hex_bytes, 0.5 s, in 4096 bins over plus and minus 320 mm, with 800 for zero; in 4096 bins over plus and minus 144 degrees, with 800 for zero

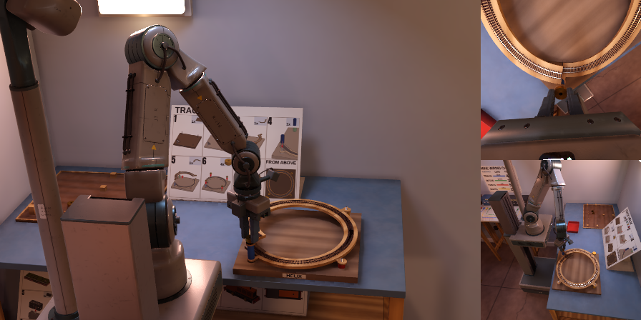R -21 941 1495, 0 100 0, 70 0 -71, 23. Base. Camera 1039, -2 44 90, 100 5 0

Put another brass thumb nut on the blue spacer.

8007FC8017FD7FDB57FFF800800800
